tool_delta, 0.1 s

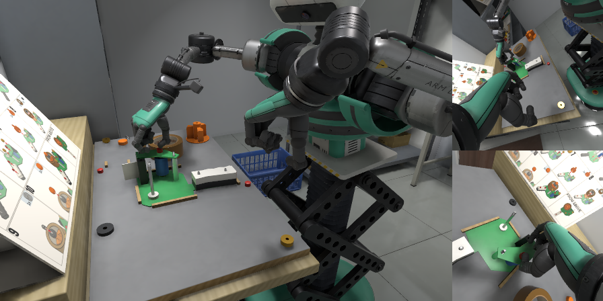R -193 338 701, 0 100 0, -69 0 -72, 13, tips 17 27 108, 17 67 107, 7 43 74, -10 40 66, -21 39 59. L 84 228 433, -1 100 0, 52 0 -85, 24, tips 16 -20 106, 16 -74 108, 6 -43 74, -10 -40 66, -22 -39 60. Base. Camera 440, 0 43 90, 100 1 0

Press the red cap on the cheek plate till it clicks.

R500500490499500500501t500499501i500501500m500500499r500500500l500500500 L500500500500500500501t500500500i500500500m500500500r500500500l500500499 B500500500
